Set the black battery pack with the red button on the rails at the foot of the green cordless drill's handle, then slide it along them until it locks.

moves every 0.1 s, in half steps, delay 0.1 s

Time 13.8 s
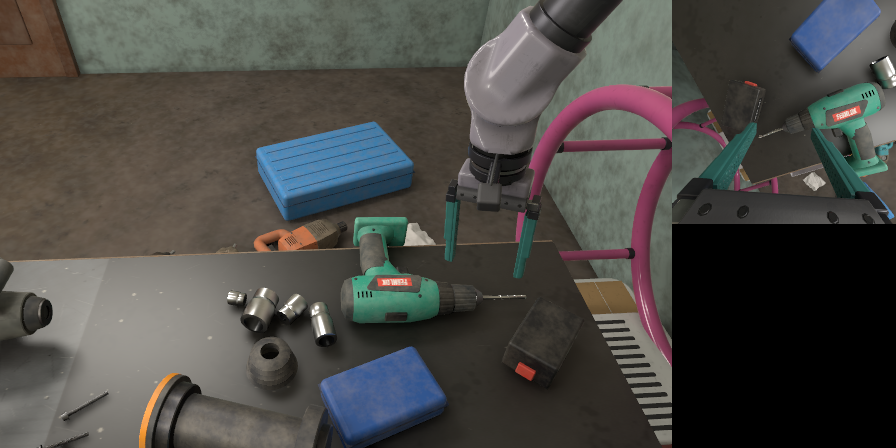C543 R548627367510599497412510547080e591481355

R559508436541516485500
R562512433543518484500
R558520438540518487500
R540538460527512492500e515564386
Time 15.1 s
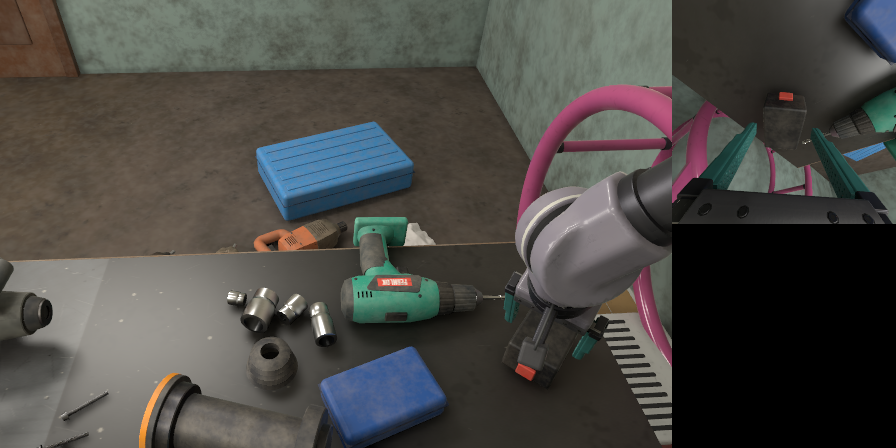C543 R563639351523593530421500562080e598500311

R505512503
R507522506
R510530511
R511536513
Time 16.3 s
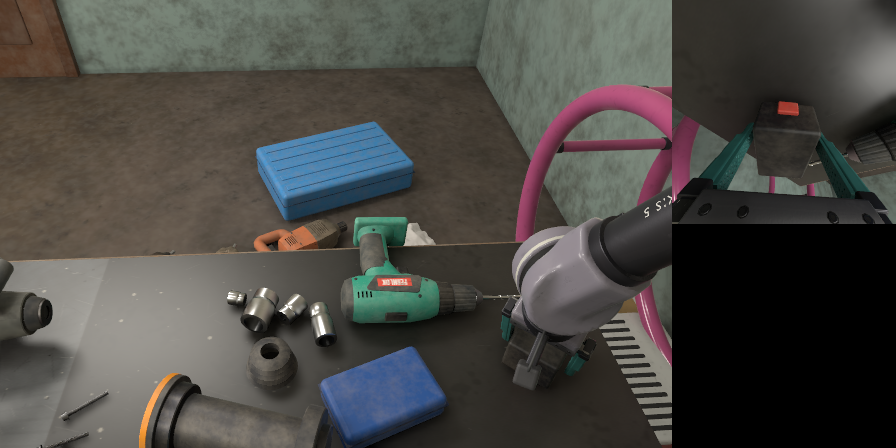C543 R567655355523593529421500562080e590510310

hold
R501498502500498500460
R501498502500498500460
R502498500500500500460
R502498500500500500460
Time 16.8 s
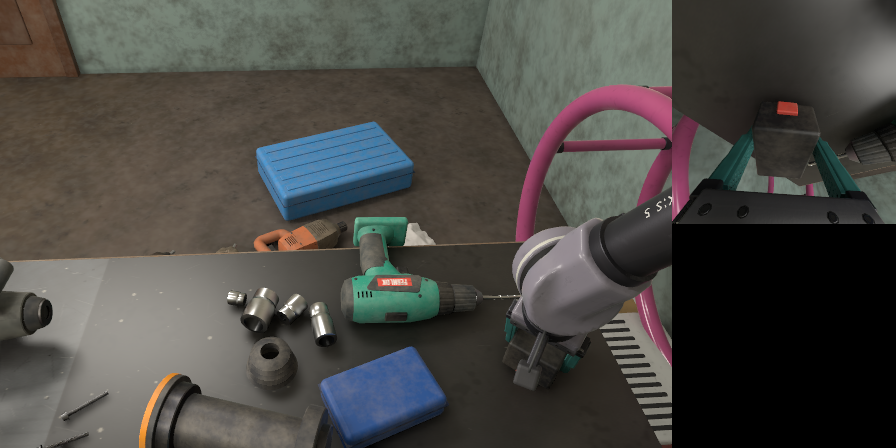C543 R566655355523593530421500561068e590510310

R502496500500500500490
R502490500500500500490
R501478502500500500490
R501458504
R501442506500502500500
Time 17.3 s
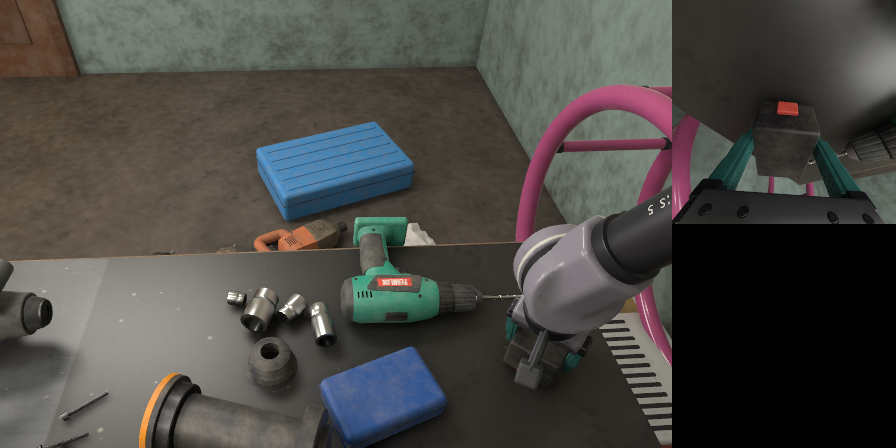C543 R567652355523593530421500561068e592507311

R500426510500508500500
R498422516500516498500e527450525
R496436524503534497500e505468530
R493454529503550497500
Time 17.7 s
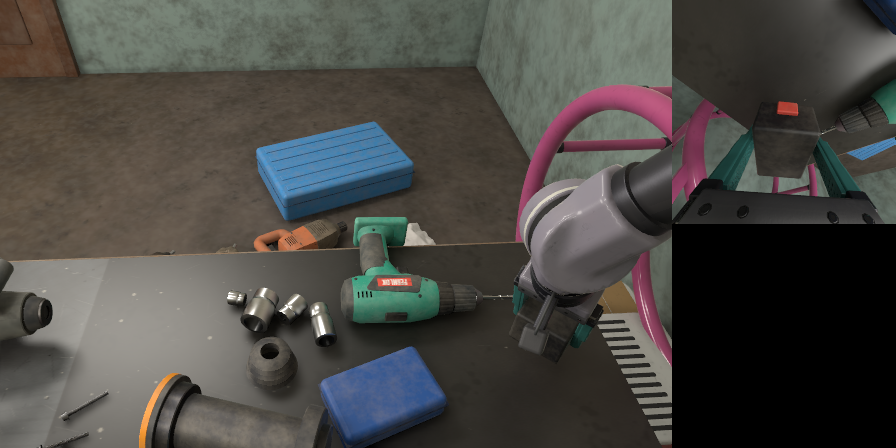C543 R566638357526593527427500568068e597497316

R492468533503556495500
R492472531503556495500
R492476531503558495500
R490478533504558493500
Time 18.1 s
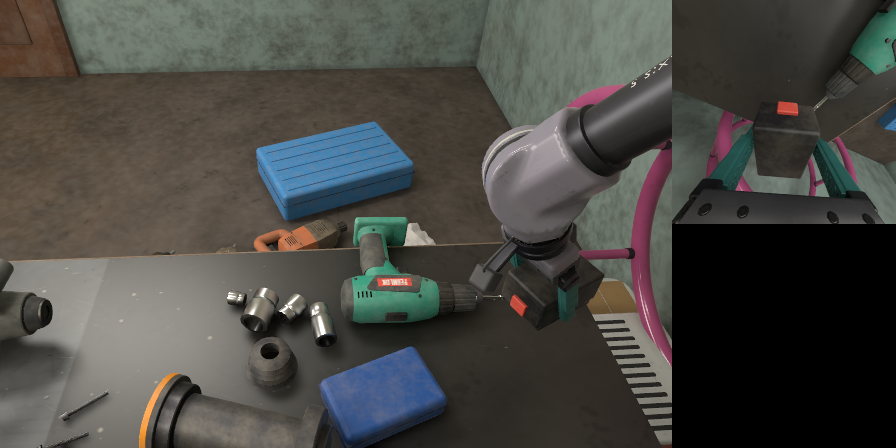C543 R564632364538591516461500592068e590498322

R490480533504558491500
R490484531504556491500
R490486531504556491500
R490490533505556489500
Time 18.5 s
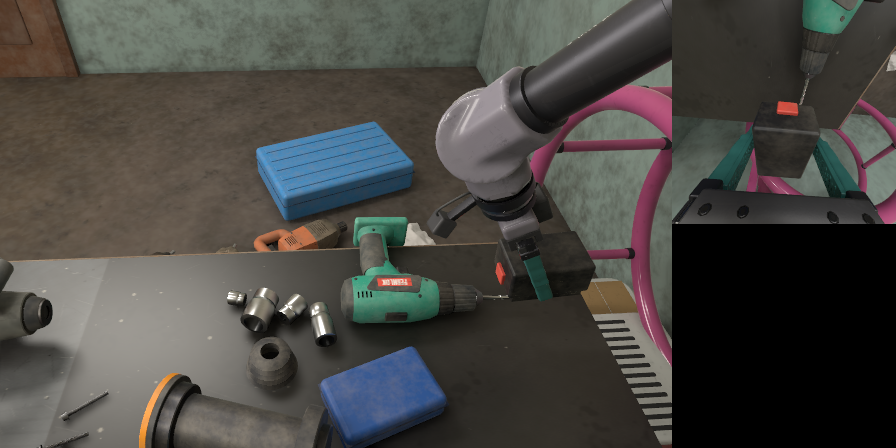C543 R561628370548588501503498600068e582501331

R488492532503556486500
R489494530504556484500
R489494530504556484500
R489494530502556484500
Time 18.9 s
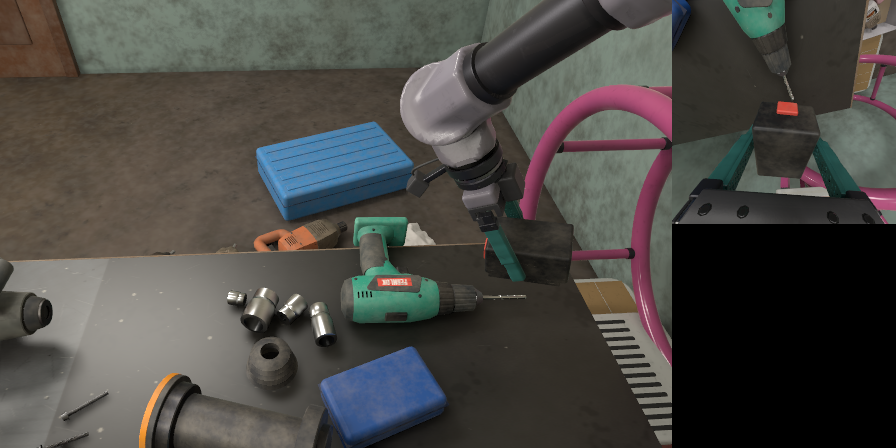C543 R559628376553583482543492590068e573506342

R486494532502556482500
R486496532501554480500
R486494532499552477500
R486494534499554477500
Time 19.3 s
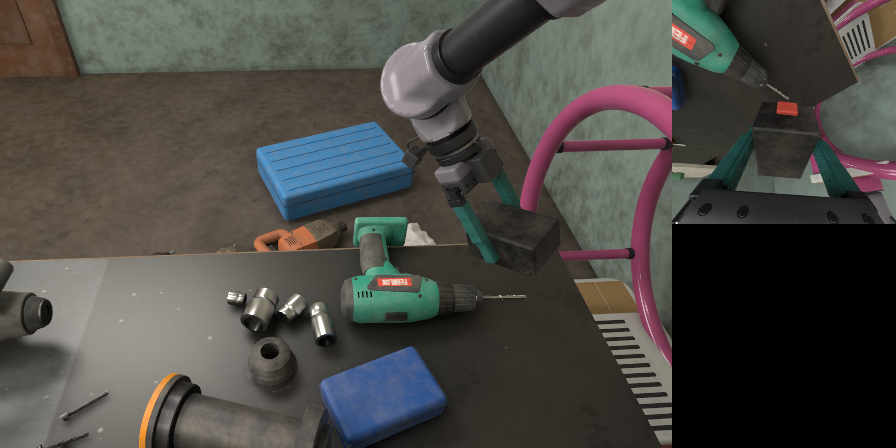C543 R555627382553576462574482565068e565510356

R484494533500554475500
R484492533498552475500
R484492533496550472500
R483492535494550472500
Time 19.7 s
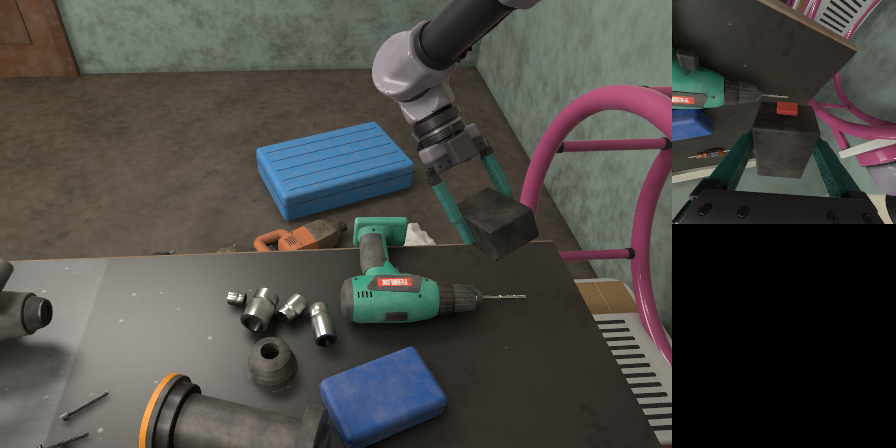C543 R551626389547567442588466533068e561515374

R481494535493550469500
R481494537493550469500
R481492537491548469500
R480490538489548469500
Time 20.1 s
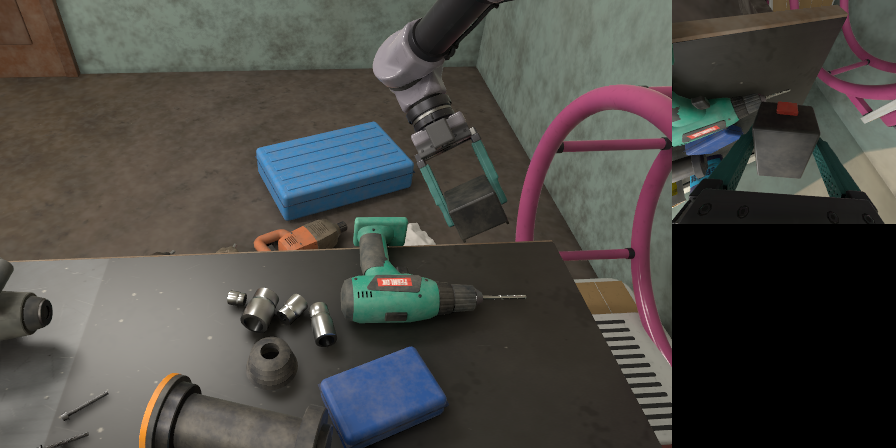C543 R547626396536554424585447502068e560519393

R478492538486546466500
R478492540484544465500
R477492542481544467500
R479492544479544466500
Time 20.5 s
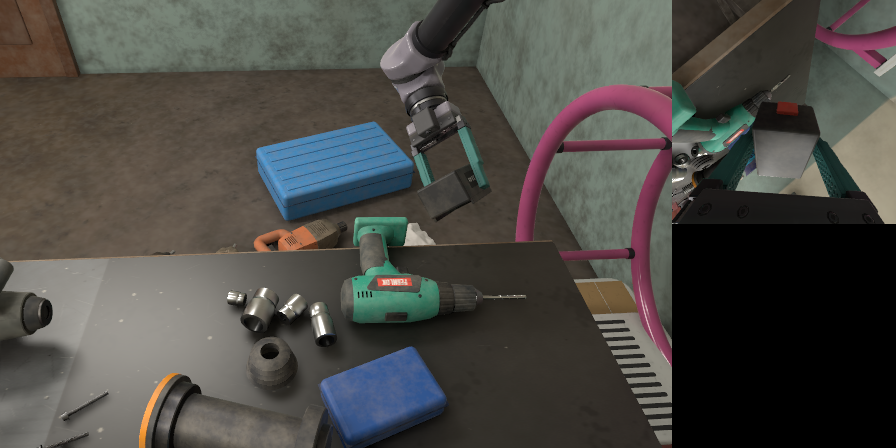C543 R541624404520539410566426483068e564525414

R477492544477542466500
R475494545476540465500
R474496547474538465500
R474500549471536466500
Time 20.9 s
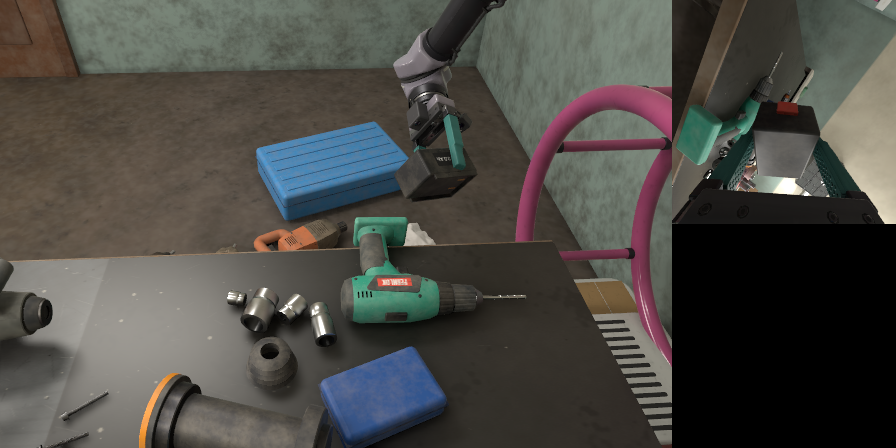C543 R536624414499521402538410480068e571532434

R473504551469534468500
R475506552468532470500
R479506544471528474500
R483506535476522482500
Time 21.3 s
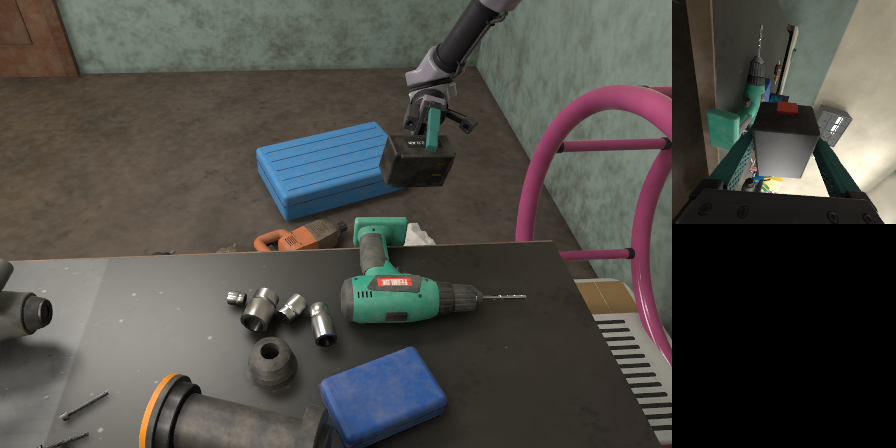C543 R530625425478502403511401495068e580543449

R489504522484514488500
R494500515492510492500
hold
R501498502498502500500
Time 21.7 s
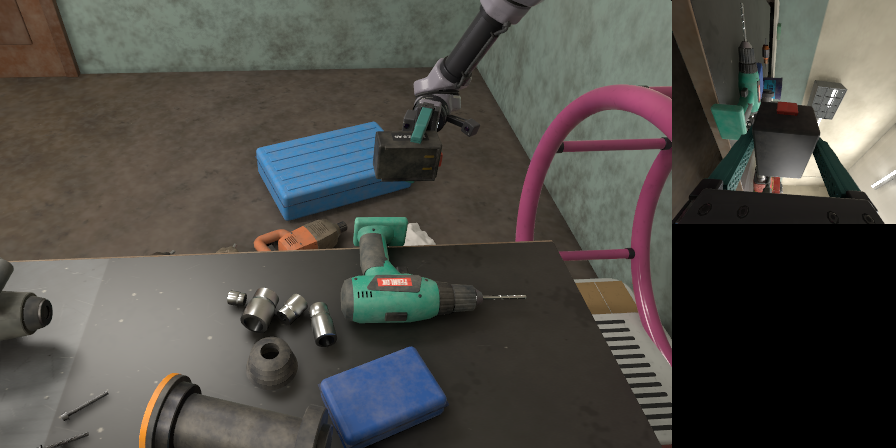C543 R527626429468495405502400505068e584546454

hold
hold
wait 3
R502498499
hold
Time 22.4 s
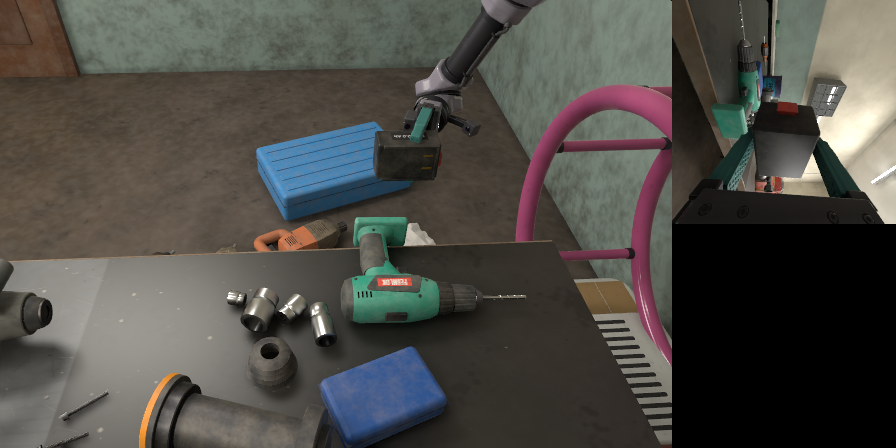C543 R527626429468495406502400505068e584546454

hold
hold
R500504498
R501516496502500500500
R500534492506500501500
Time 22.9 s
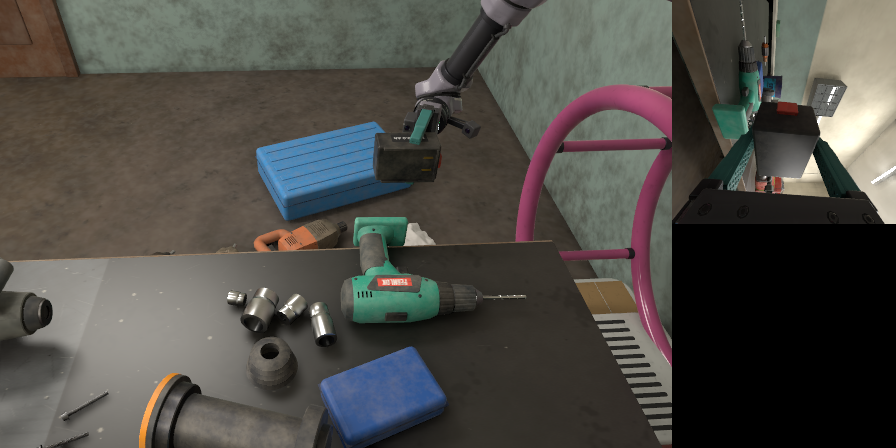C543 R527628428468495405502400504068e583548453

R501548488508500502500
R502562484510502502500
R502572482512502503500
R500570484512502501500
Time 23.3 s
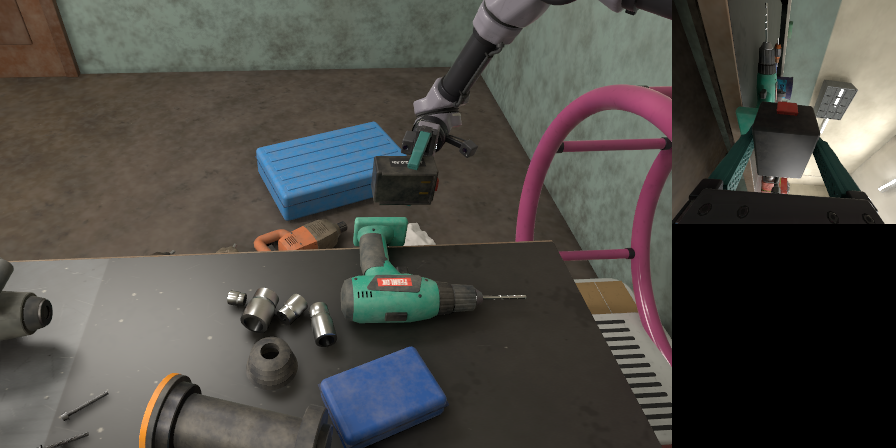C543 R527641425467501406504400497068e578555450

R500562482510502500500
R501542480508500502500
R500520475504500501500
R501506478
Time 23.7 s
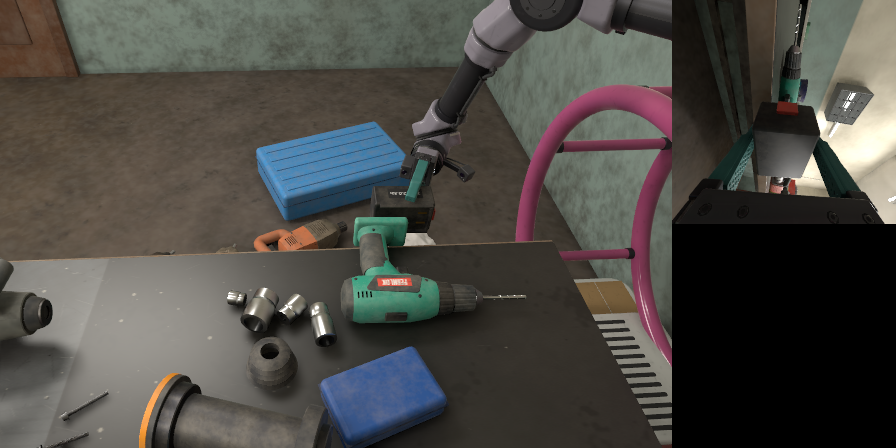C543 R527652421467506406504400492068e574560446

R502498482
R502496490
hold
hold
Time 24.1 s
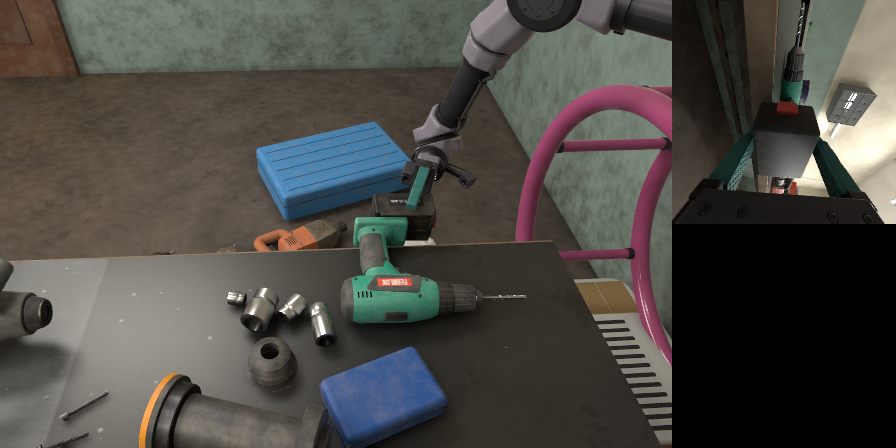C543 R527652418466507406504400492068e573560445

hold
R503496497
R501498496
R501502494
R501504496
R501506494
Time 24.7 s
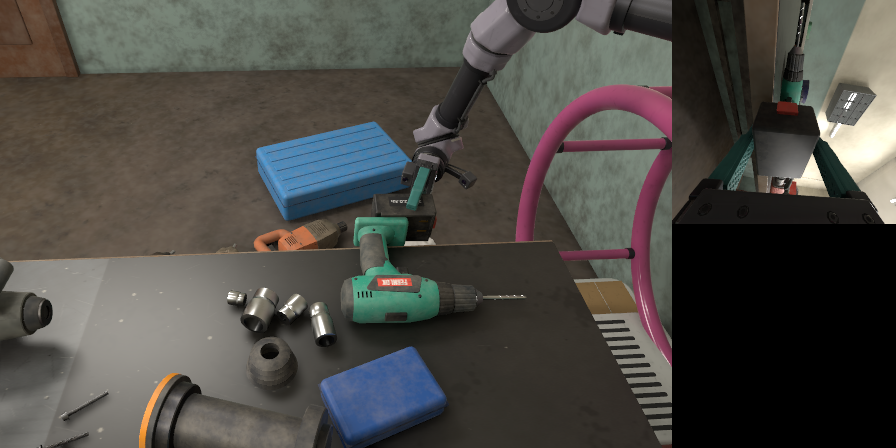C543 R527652418466506406504400492068e573561445

R501504494496500501500
R502504492490498500500
R502502492488498499500
R502502492488498499500
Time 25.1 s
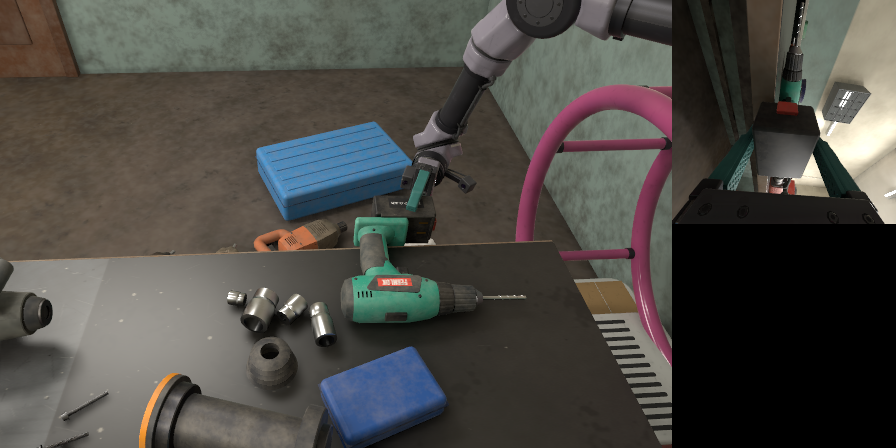C543 R527653418467500406504400499068e576565448

R501500494492500498500
R499500496
R493498494
R485498494
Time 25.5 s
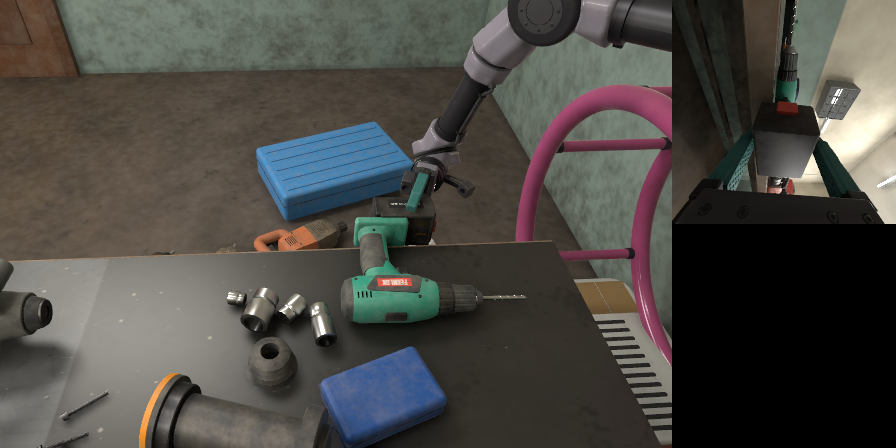C543 R527653417466495406504400504068e577567449

R479496493
R475496492
R473496491
R473496493
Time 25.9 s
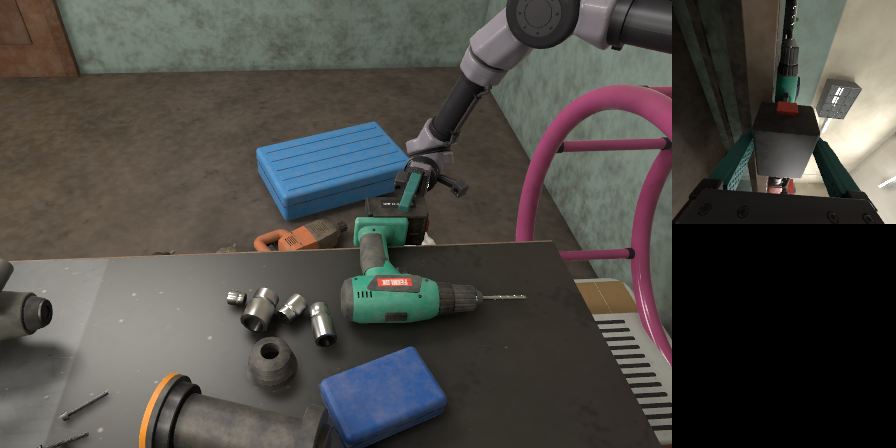C543 R522653417467496406503400503068e576569448

R473496491
R475496492
R479498493
R485498492
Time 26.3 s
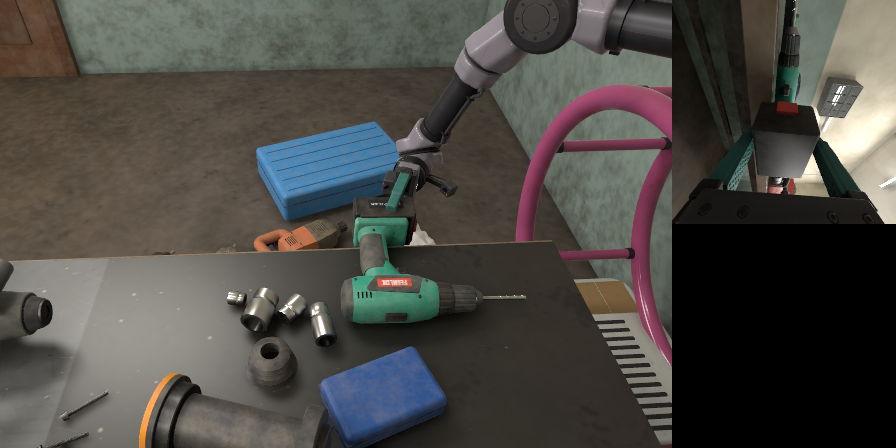C543 R517653417467496406503400503068e575570447

R487498493
hold
R496498493
R500498492
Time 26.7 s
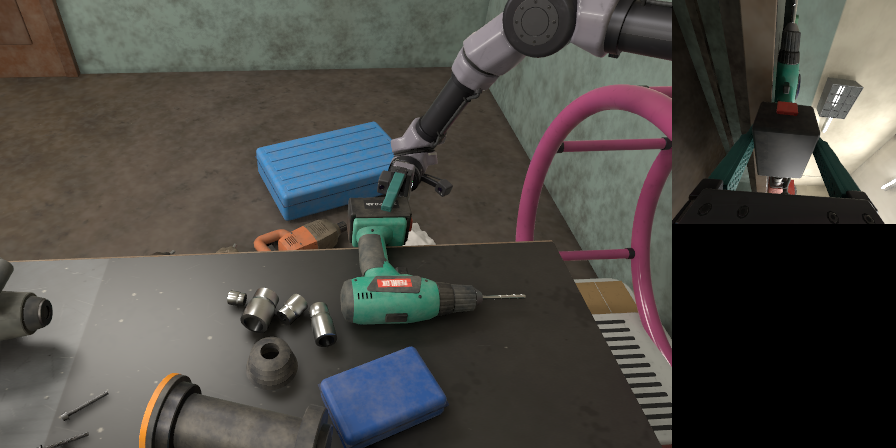C543 R516652417468496405503400503068e575571447

R504498493
R508500494
hold
hold
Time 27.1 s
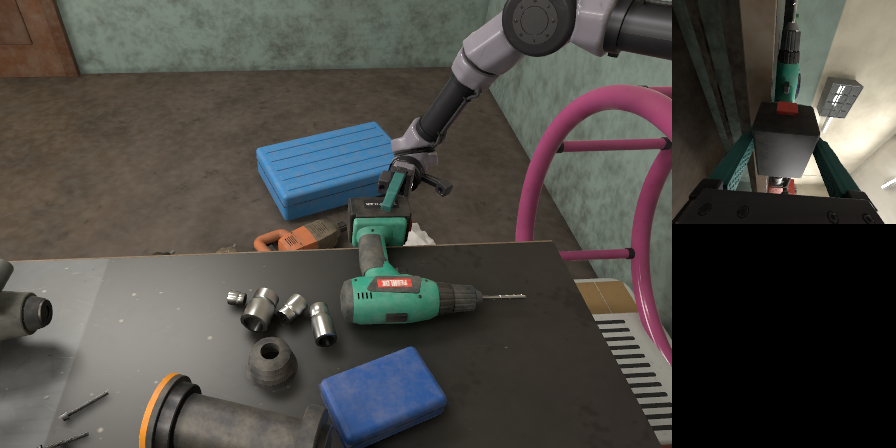C543 R516652417467496406503400503068e575570447

hold
hold
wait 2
R506496493498500501500
R503490495494500501500
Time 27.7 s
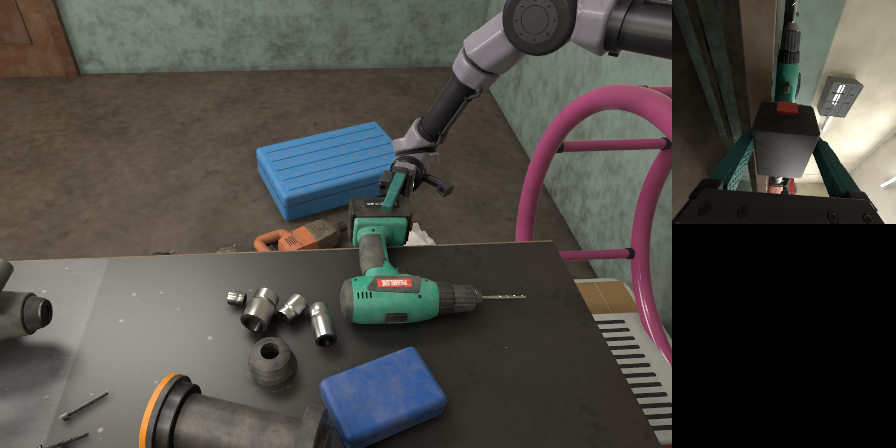C543 R517652417467496406503400503068e575570447

R501478496492500500500
R497462497487500501500
R486438499485502501500
R477426501484506500500
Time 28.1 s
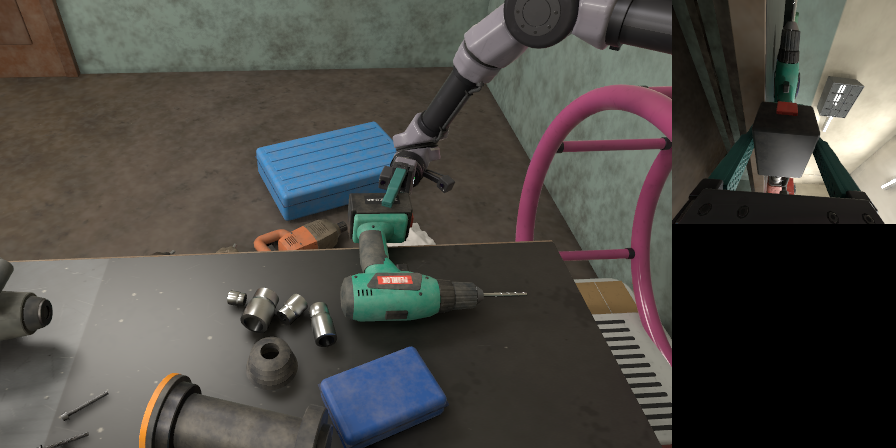C543 R515647416466495406503400504068e575565447

R452426501489512502500
R429438497492520500500
R406454496487528501500
R396470495485532501500
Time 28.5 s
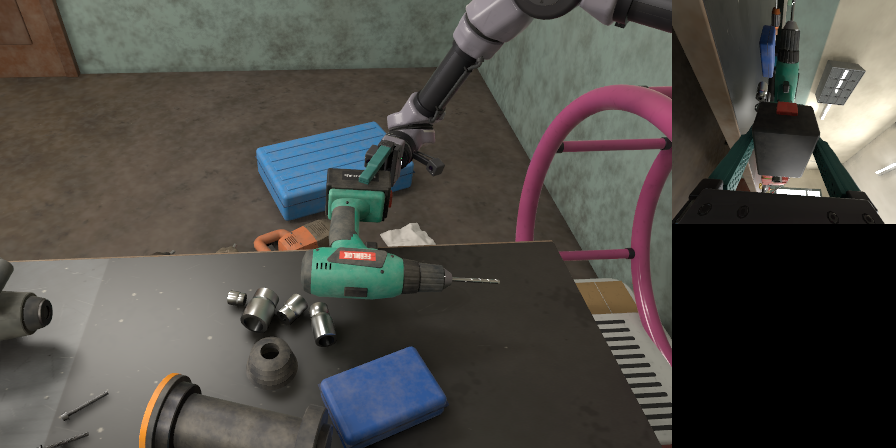C543 R501636416452496412503400502068e573555444

R390478494489532502500
R388482493491532502500
R391486490491532504500e470518462
R392488488491532504500e469522458
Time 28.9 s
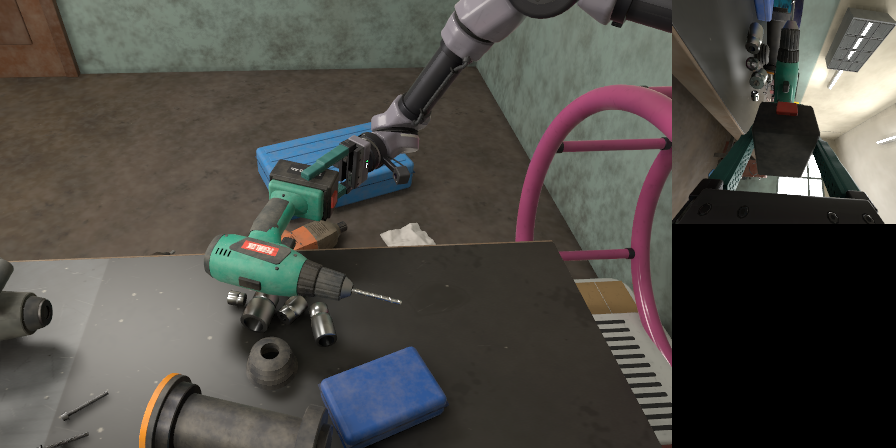C543 R477634415430498428503400500068e567553435

R391492484491530504500e471526458
R393494484491528504500e473534460
R401500484493526504500e475542461
R413508487495524505500e478550464
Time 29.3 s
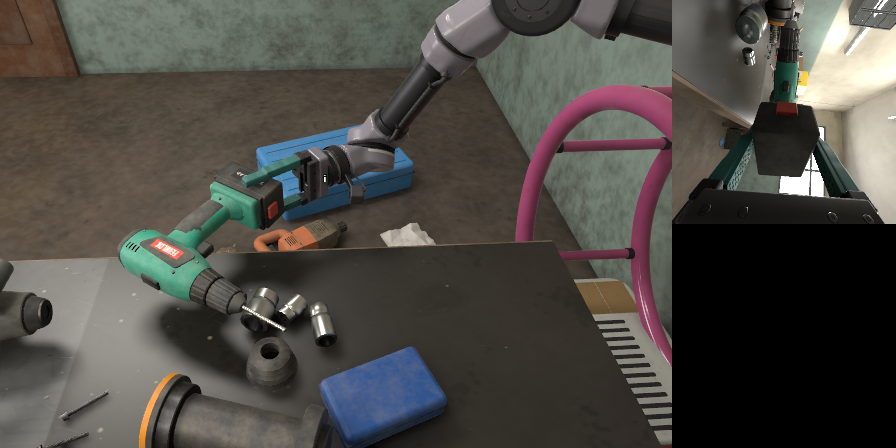C543 R454636411415502447499400497068e560555423

R438524491494516507500e483564475
R465536493494506507500e491574487
R484538498494502507500e498572500
R492526500496500507500e501558502
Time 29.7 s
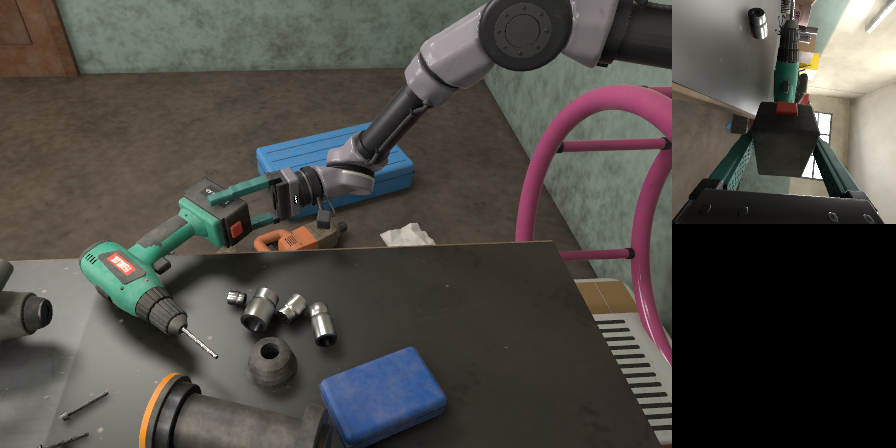C543 R444645410411505455497400494068e557564418

R498516501e503548505
R500510502494500509500e503542505
R500506500e503532505
R500504500e501522502
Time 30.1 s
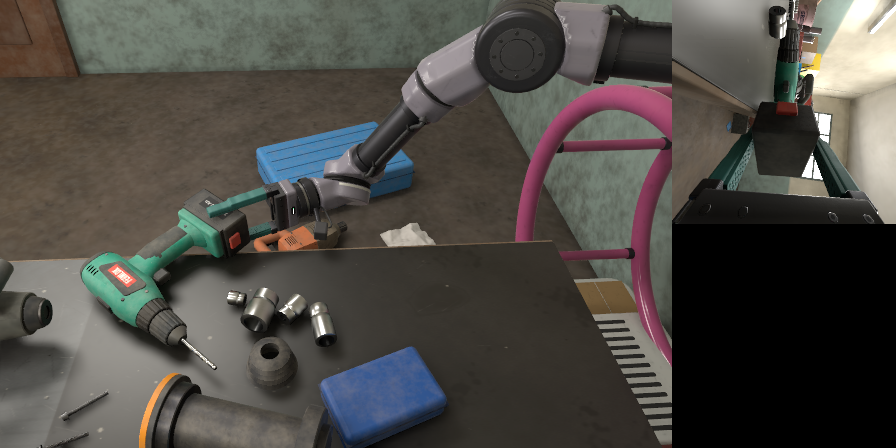C543 R444649410411503455499400495068e557570418

R500502500e500512500
R500502500500502502500e500510500
Re500510500
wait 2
R502494500496500501500
hold
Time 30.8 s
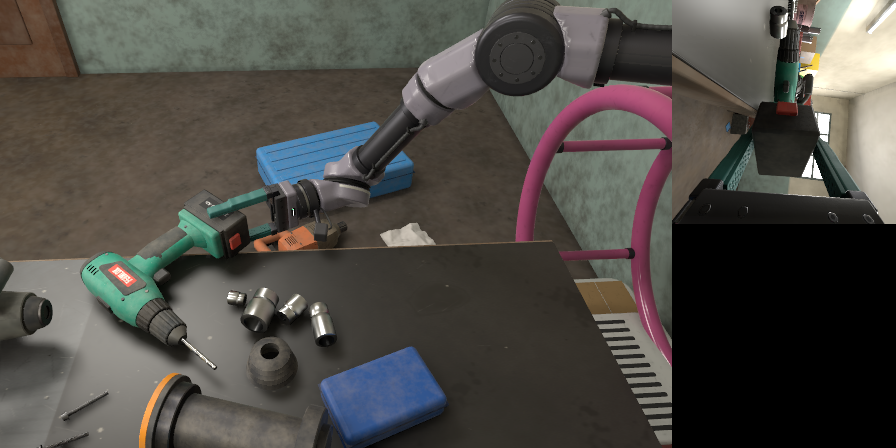C543 R444649410411503454499400495068e557570418

hold
hold
R502492500
hold
hold
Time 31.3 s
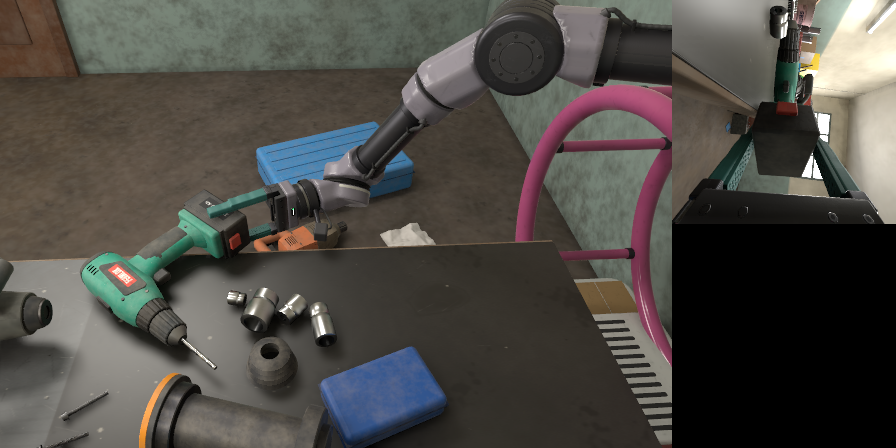C543 R444649410411503454499400495068e557570418

hold
hold
R502498500500500500512
hold
hold
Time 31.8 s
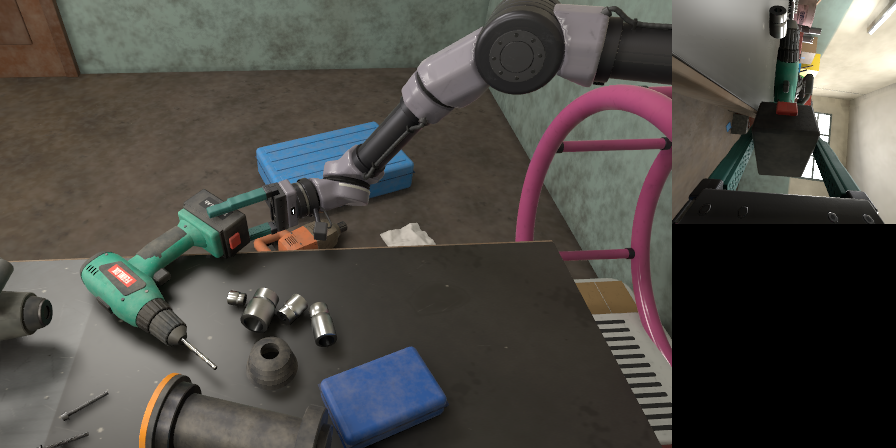C543 R444649410411503454499400495068e557570418

hold
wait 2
R506500501
R511504505501502502500
R522504511
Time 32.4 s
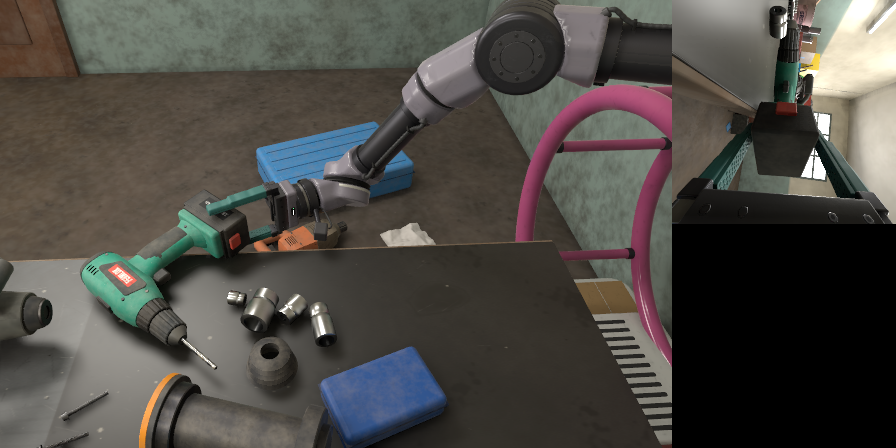C543 R444649410411503455499400495080e557570418

R537502517
R550494522
R559490527
R561480529
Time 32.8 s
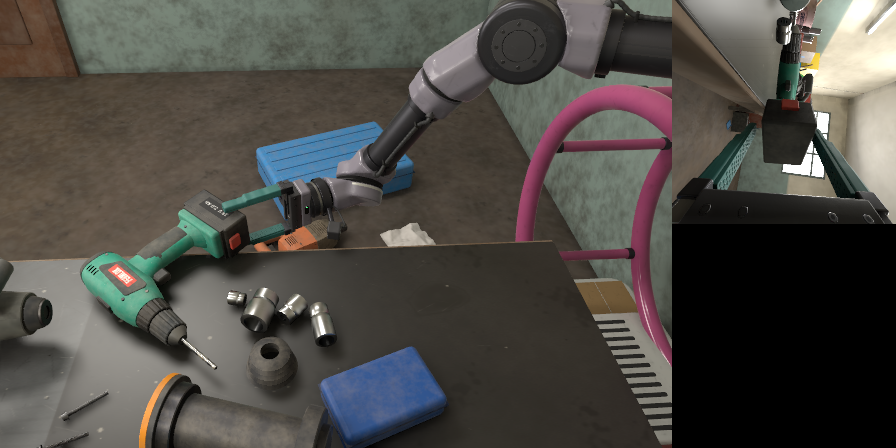C543 R452649414410503455500400494080e560565424

R561468529
R555460526
R546460522
R534466514
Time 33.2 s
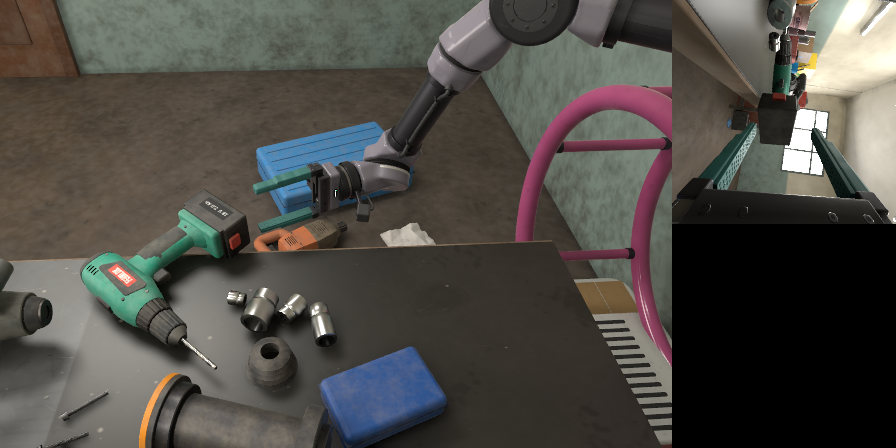C543 R464643420410503456500400494080e564554431

R522478510
R513488505
R505492503
hold
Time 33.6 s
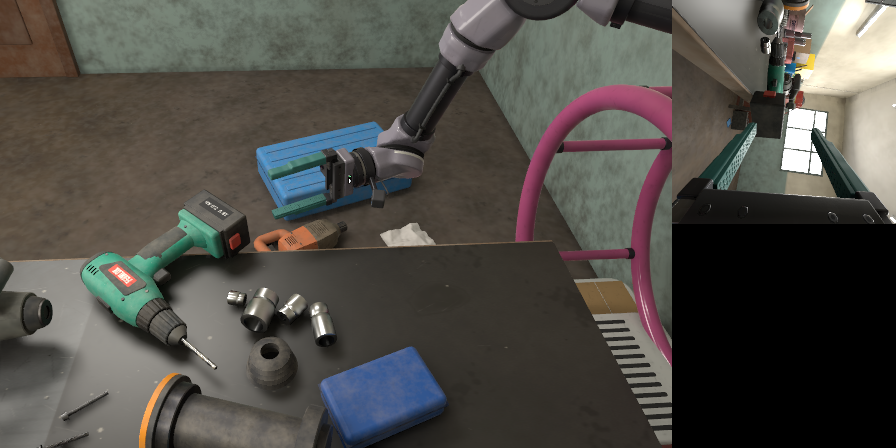C543 R468639422411503455500400494080e565551432

hold
hold
hold
hold
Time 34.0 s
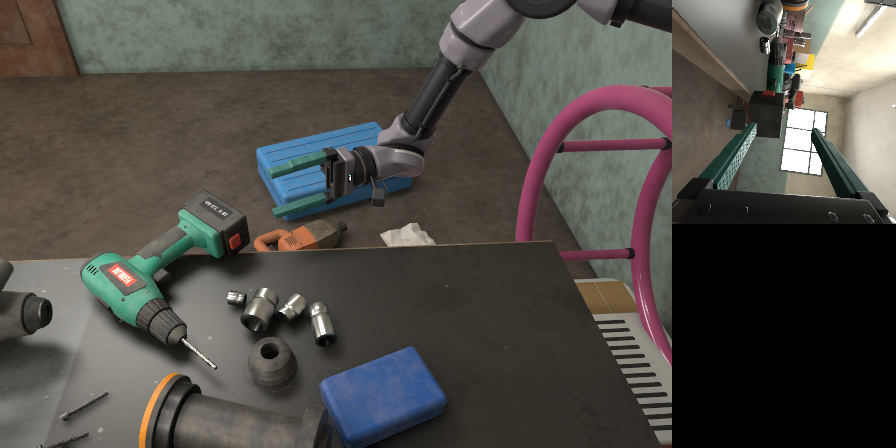C543 R468639422411503455500400494080e565551432

hold
hold
hold
hold
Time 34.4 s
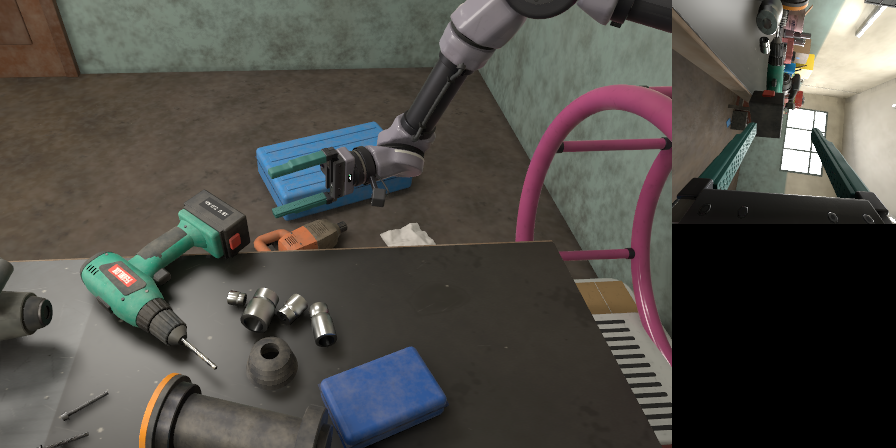C543 R468639422411503455500400494080e565551432

done
